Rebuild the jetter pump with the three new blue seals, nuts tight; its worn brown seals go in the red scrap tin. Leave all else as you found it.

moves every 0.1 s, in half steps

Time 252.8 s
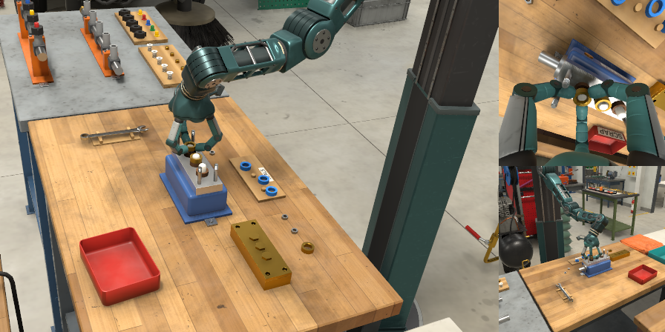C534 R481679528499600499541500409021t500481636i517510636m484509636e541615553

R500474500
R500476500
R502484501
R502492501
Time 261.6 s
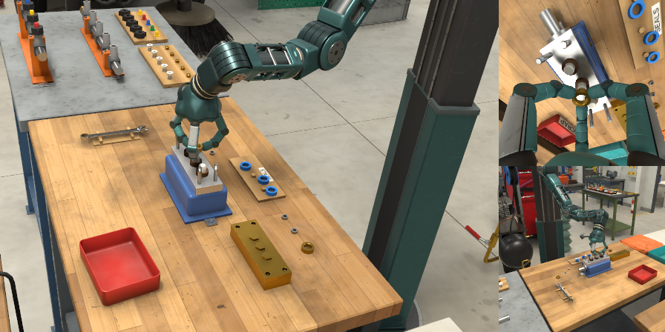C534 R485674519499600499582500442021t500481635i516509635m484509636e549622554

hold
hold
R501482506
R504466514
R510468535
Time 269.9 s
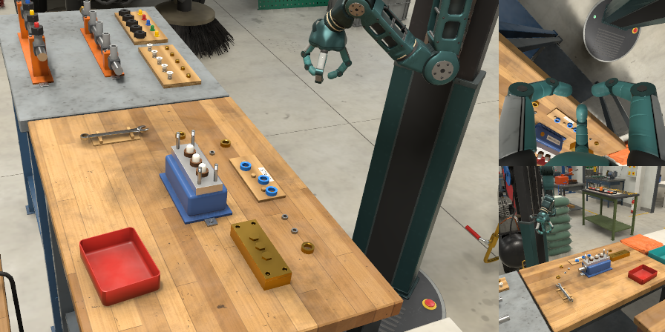C534 R561664601499600500571501430034t500475637i522513637m478513637e629641591

B486499563
B487499558
B488499552
B490499545
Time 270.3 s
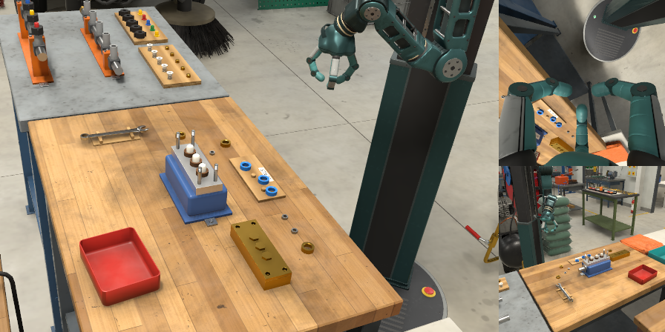C534 R566664594499600500582501443034t500475637i522513637m478513637e635641596

B492499537
B494499529
B496499522
R499500502 B497499514
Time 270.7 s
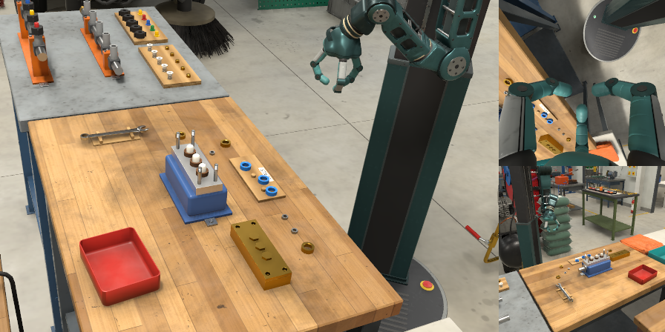C534 R568664591499600500586501450034t500475637i522513637m478513637e637641598

B499499506
B506499502
B517499502
B529500506
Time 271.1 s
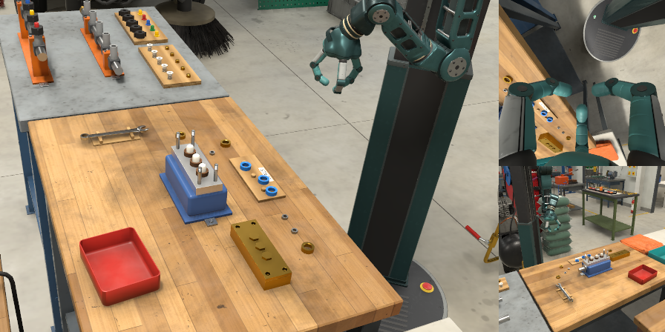C534 R567663588499600499587500450034t500475637i522513637m478513637e637641596

B539500511
B548500513
B556500514
B561501515
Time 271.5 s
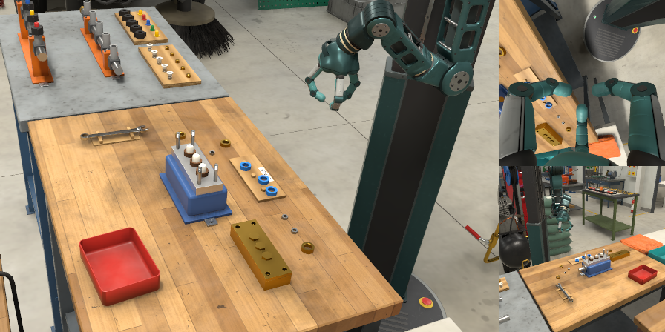C534 R562664563499600499588500453034t500475637i522513637m478513637e632641576

B564501516
B564501514
B563501513
B560501513
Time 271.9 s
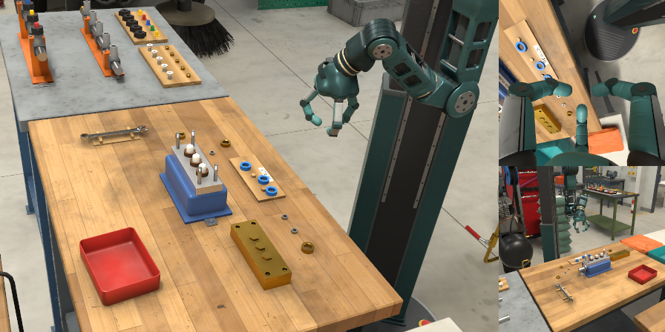C534 R557664533499600500590501456034t500475637i522513637m478513637e627641549

B554501512
B547501510
B538501507
B527501505
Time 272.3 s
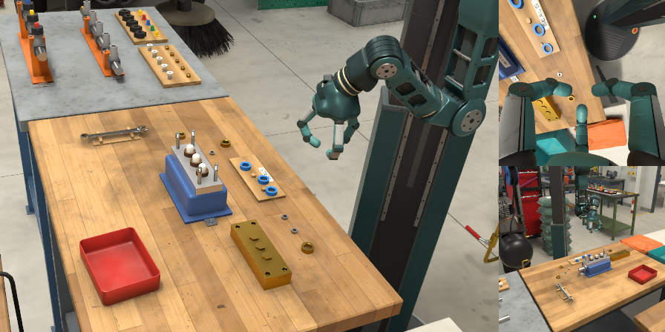C534 R555664512499600500591501459034t500475637i522513637m478513637e623641528

B515501502
hold
hold
hold
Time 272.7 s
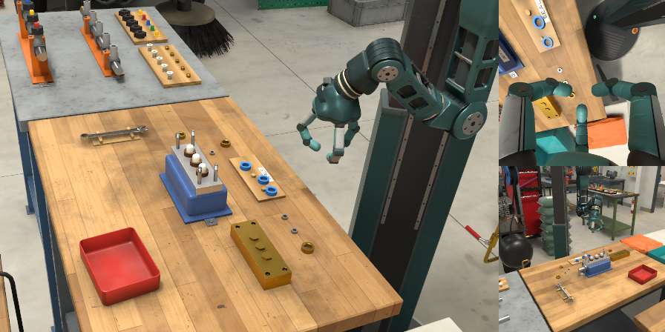C534 R555664510499600500591501459034t500475637i522513637m478513637e623641524

hold
hold
hold
hold
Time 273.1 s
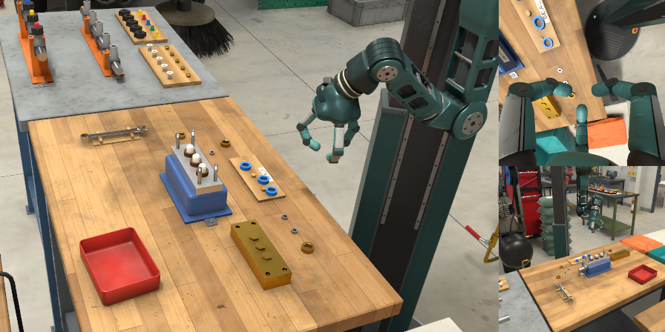C534 R554664510499600500591501459034t500475637i522513637m478513637e623641525

hold
R500500503
hold
R493496499 B500500500
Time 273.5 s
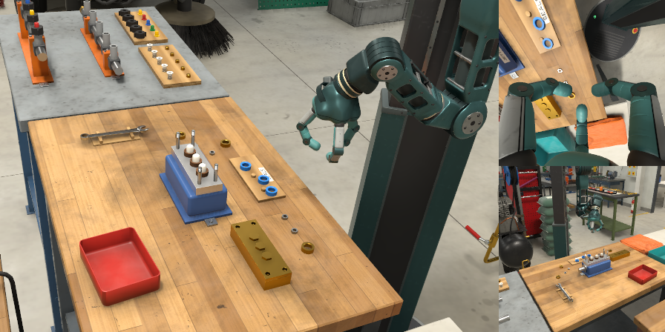C534 R554664511499600499591500459034t500475637i522513637m478513637e623641525

R478490498500496500500
R457486498500494500500
R430488500500492500500
R411494502500488500500
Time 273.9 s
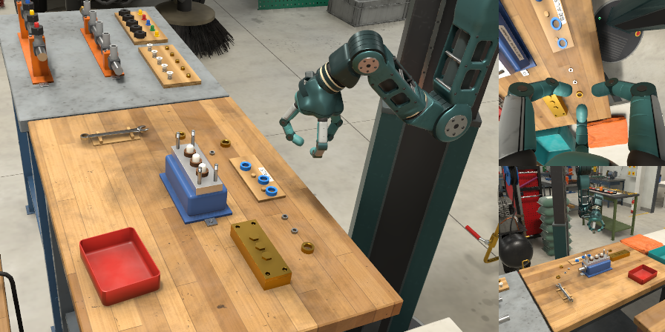C534 R543661510499600499593500464034t500475637i522513637m478513637e613641521

R401498501500486500500
R399502500500486500500
R400504498500486500500
R400508498502486501500
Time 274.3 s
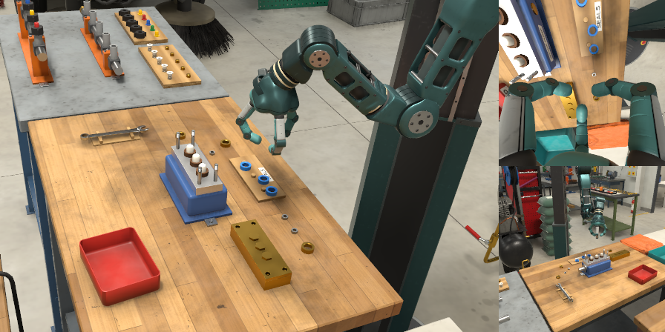C534 R521662510501600500597499474034t500475637i522513637m478513637e595639517

R402512500500486503500
R402516500500486503500
R402520500500488503500
R408526499499488502500
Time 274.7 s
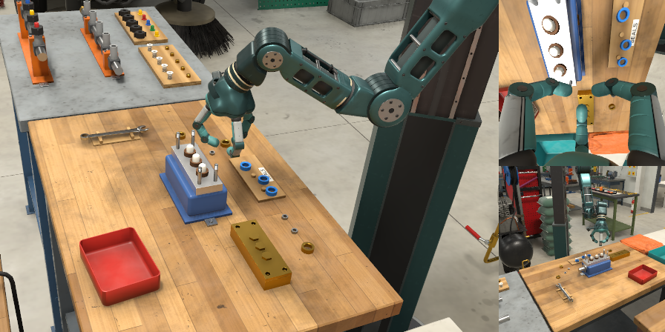C534 R499666510501600500599499484034t500475637i522513637m478513637e579633516

R426532499499490502500
R449538499500492503500
R474540500
R494532498
